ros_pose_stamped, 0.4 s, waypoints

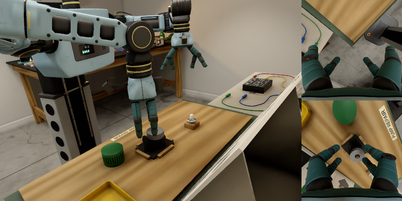R 450 -211 94, -1 0 -100, -57 82 0, 54, tips 19 -35 131, 19 35 131, -19 35 131, -19 -35 131. L 428 153 159, 0 0 -100, -91 -42 0, 112, tips 19 83 123, 19 -82 123, -19 -39 131, -19 38 131. Base. Camera 702 -604 346, -47 80 -37, 88 46 -10
right_pose: {position: {x: 0.4503, y: -0.2106, z: 0.0935}, orientation: {x: 0.296, y: -0.955, z: 0.001, w: 0.005}}
right_gripper: {position: 0.0541}
right_thumb: {thumb_x: 0.0188, thumb_y: -0.0351, thumb_z: 0.1311}
right_index: {index_x: 0.0186, index_y: 0.0352, index_z: 0.1307}
right_middle: {middle_x: -0.0186, middle_y: 0.0351, middle_z: 0.1306}
right_ring: {ring_x: -0.0186, ring_y: -0.0352, ring_z: 0.1305}
left_pose: {position: {x: 0.4282, y: 0.1534, z: 0.1585}, orientation: {x: 0.843, y: -0.539, z: 0.001, w: 0.002}}
left_gripper: {position: 0.1117}
left_thumb: {thumb_x: 0.0186, thumb_y: 0.0825, thumb_z: 0.1227}
left_index: {index_x: 0.0186, index_y: -0.0820, index_z: 0.1227}
left_middle: {middle_x: -0.0186, middle_y: -0.0385, middle_z: 0.1310}
left_ring: {ring_x: -0.0186, ring_y: 0.0382, ring_z: 0.1308}
base: {forward: 0.0000, left: 0.0000, turn_left: 0.000}

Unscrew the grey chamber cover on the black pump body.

right_pose: {position: {x: 0.4811, y: -0.1794, z: 0.0915}, orientation: {x: 0.046, y: -0.999, z: 0.002, w: 0.001}}
right_gripper: {position: 0.0547}
right_thumb: {thumb_x: 0.0189, thumb_y: -0.0350, thumb_z: 0.1311}
right_index: {index_x: 0.0186, index_y: 0.0360, index_z: 0.1307}
right_middle: {middle_x: -0.0186, middle_y: 0.0360, middle_z: 0.1306}
right_ring: {ring_x: -0.0186, ring_y: -0.0349, ring_z: 0.1305}
left_pose: {position: {x: 0.4286, y: 0.1535, z: 0.1579}, orientation: {x: 0.843, y: -0.539, z: 0.001, w: 0.003}}
left_thumb: {thumb_x: 0.0186, thumb_y: 0.0821, thumb_z: 0.1230}
left_index: {index_x: 0.0186, index_y: -0.0821, index_z: 0.1230}
left_middle: {middle_x: -0.0186, middle_y: -0.0380, middle_z: 0.1308}
left_ring: {ring_x: -0.0186, ring_y: 0.0382, ring_z: 0.1309}
